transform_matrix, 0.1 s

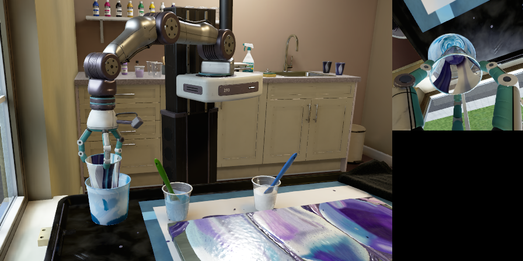R 211 -511 162, 3 -5 -100, 31 -95 6, 79, tips 0 -49 123, 39 23 123, -39 22 123. Camera 1030 -833 455, -78 58 -24, 59 80 2
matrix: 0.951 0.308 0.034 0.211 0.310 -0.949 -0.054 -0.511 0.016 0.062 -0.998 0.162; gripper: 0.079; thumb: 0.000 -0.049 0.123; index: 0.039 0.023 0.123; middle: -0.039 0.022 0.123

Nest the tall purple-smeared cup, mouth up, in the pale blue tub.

matrix: 0.953 0.302 0.027 0.214 0.303 -0.952 -0.042 -0.517 0.013 0.048 -0.999 0.131; gripper: 0.064; thumb: 0.000 -0.044 0.124; index: 0.028 0.016 0.122; middle: -0.028 0.016 0.122
